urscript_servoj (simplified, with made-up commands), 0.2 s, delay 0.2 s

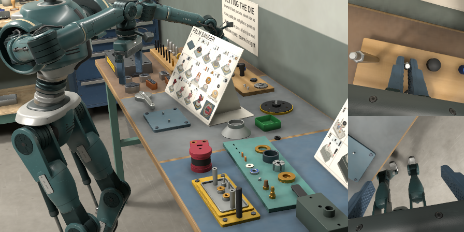R joints 106 41 -88 113 -74 97 -107, 392 -139 263, 0 0 -100, 0 -100 0, 110. L joints 63 75 -84 44 -85 42 9, 449 761 46, 39 32 -86, 63 -78 0, 9. Torso joints 444. Base. Camera 1203 -1657 832, -37 84 -39, 92 38 -6
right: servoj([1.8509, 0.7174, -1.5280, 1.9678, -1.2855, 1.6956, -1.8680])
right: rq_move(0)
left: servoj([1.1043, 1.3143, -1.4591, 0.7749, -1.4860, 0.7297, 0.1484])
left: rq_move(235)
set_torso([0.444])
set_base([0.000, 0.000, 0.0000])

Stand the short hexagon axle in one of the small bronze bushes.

right: servoj([1.8512, 0.7198, -1.5274, 1.9702, -1.2852, 1.6954, -1.8680])
left: servoj([1.1393, 1.3422, -1.4535, 0.8159, -1.5231, 0.7657, 0.1722])
left: rq_move(254)
set_base([0.000, 0.000, -0.0001])
